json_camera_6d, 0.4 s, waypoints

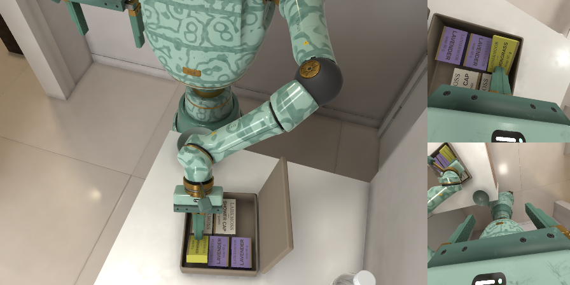R -197 -208 673, 0 57 82, -95 -25 18, 110. L -36 220 852, -2 93 38, -100 -3 3, 0. Camera 862, 0 -57 -82
{"right": {"position": [-0.197, -0.208, 0.673], "rotation": [-0.307, 0.781, -0.544, -0.952, -0.251, 0.177], "gripper": 0.110}, "left": {"position": [-0.036, 0.220, 0.852], "rotation": [-0.034, 0.378, -0.925, -0.999, -0.027, 0.026], "gripper": 0.000}}

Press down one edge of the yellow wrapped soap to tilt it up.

{"right": {"position": [-0.197, -0.207, 0.672], "rotation": [-0.307, 0.781, -0.544, -0.952, -0.251, 0.177], "gripper": 0.110}, "left": {"position": [-0.036, 0.230, 0.854], "rotation": [-0.032, 0.222, -0.975, -0.999, -0.026, 0.027], "gripper": 0.000}}
